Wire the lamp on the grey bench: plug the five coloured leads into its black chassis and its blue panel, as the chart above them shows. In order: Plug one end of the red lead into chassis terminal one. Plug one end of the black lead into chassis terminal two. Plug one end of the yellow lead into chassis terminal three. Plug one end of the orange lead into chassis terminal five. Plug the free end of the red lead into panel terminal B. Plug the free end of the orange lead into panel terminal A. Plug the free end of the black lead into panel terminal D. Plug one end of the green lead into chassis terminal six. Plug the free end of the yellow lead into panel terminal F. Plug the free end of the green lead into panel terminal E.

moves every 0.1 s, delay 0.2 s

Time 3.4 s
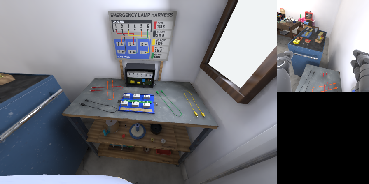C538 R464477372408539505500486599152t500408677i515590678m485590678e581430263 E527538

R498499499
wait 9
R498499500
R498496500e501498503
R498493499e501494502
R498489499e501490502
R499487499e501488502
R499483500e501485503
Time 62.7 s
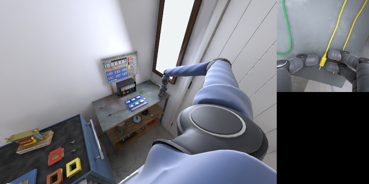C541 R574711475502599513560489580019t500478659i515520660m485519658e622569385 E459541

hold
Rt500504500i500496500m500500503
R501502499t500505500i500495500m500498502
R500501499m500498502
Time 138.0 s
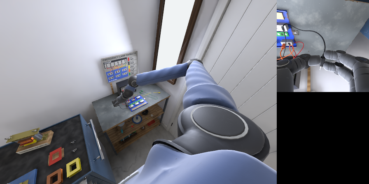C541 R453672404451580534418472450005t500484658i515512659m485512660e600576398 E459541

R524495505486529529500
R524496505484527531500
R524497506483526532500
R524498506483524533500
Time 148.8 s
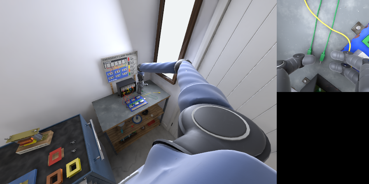C541 R507706482504599509466510406030t500473659i515526660m485526660e577580406 E459541

R500508499t500499500i500500501m500501500
R500507498t500501498i500497499m500498499
R499506498t500506497i500494498m500494498
R499507498t500511495i500491496m500489496
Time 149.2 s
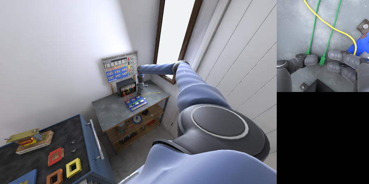C541 R507711483504600509466510406023t500476658i515521660m485523660e576581405 E459541

Ri500492497
Rt500496504i500503502m500503502
R499503499500500500500t500493506i500505504
Rt500491506i500507504m500507503
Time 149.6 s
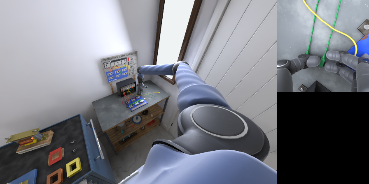C541 R507712483504599510467511406008t500484654i515516657m485513656e576582406 E459541

Rt500500504i500500503m500498502
Rt500506501i500498502
R498502499t500507500
R499502499t500506499i500497501m500496501
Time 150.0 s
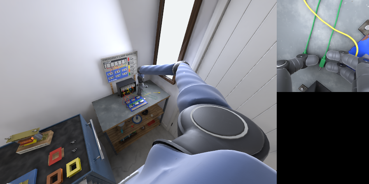C541 R507712483503599510467511406015t500479659i515517658m485517659e576582406 E459541

R499502499t500505500i500496501m500496501
Rt500504500i500496501m500495500
R499501499t500498500i500496501m500501500
Ri500495501
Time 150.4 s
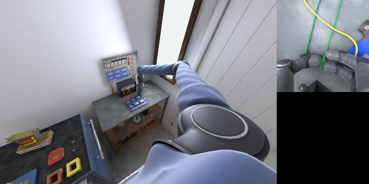C541 R507711483504599510467511406006t500486659i515516660m485513660e576582406 E459541

R499501500i500495500
R498500499i500495500
Ri500495500
R499499499i500499500
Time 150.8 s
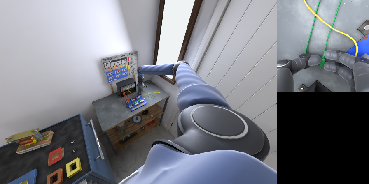C541 R507711483503599510467510406006t500483658i515511660m485514660e576582406 E459541

Rt500503499m500499500
R499498498t500504498i500499499m500498499
hold
R499496498
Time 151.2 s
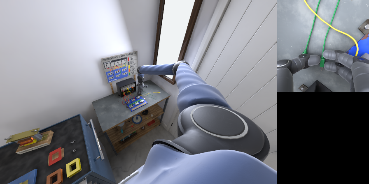C541 R507711483503599510467510406005t500483659i515509660m485514660e576582405 E459541

R499494498t500503499
R499491498
R500489499t500502500i500499500m500498500
R500487499
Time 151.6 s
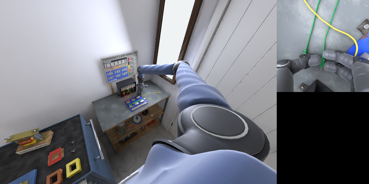C541 R507710482503599510467510406004t500485658i515509660m485514660e576581405 E459541

R501487499
R501491499
R500495499
hold
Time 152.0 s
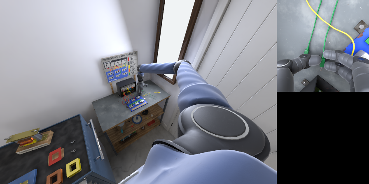C541 R507706483503599510467511406004t500485658i515510660m485514660e578579405 E459541

hold
R500490498
R500480498
R499469497501502501500
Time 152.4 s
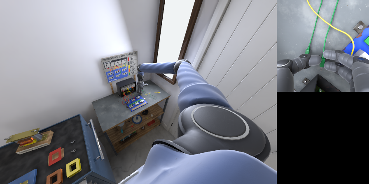C541 R507705482504599510467510406004t500485658i515510660m485514660e578579405 E459541

R498462494502504501500e511485498
R496455490505507503500e519484496
R493452485507512506500t500503499i500498499m500497499e528484492
R491461481503516512500
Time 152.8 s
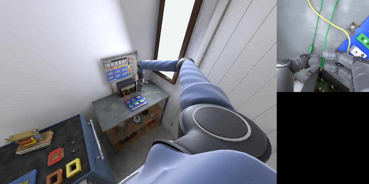C541 R506692481502599513462513408004t500485658i515510660m485514660e585572404 E459541

R490474479497518517500
R492488482489516518500i500497499
R493499487483512518500
R493505491480508517500
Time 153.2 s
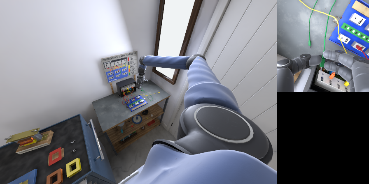C541 R502677474488598516440505420004t500485658i515510660m485514661e599569399 E459541

R495509493478506516500t500503498i500497498m500496498
R493509498478506516500
R490511503480505514500
R487511509484504510500t500503499i500498499
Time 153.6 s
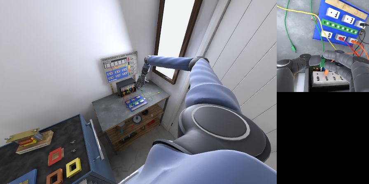C541 R499680470466593490433468433004t500485659i515509660m485514661e597573399 E459541

R485511514489502507500m500497499
R487508514494501504500
R490505511498501502500
R495501505
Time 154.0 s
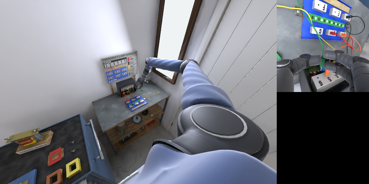C541 R493685474452584473436446446004t500485659i515509660m485514661e581579404 E459541

hold
R500497498
hold
hold
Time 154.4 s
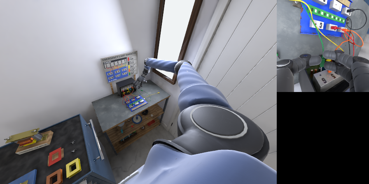C541 R491686477451583472436445446004t500485659i515509660m485514661e579580405 E459541

hold
R498498503499501500500
R497496506
R495497505
